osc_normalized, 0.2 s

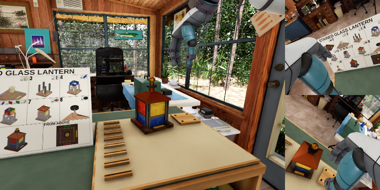R 686 -410 290, 0 -1 -100, 97 -26 0, 50, tips 21 23 153, 34 92 154, 9 93 154. L 740 171 348, 0 0 -100, -100 0 0, 119, tips 22 14 152, 30 -130 154, 6 -130 154. Base. Camera 319 20 311, 79 -55 -26, -57 -82 0

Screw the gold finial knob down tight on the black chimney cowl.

done
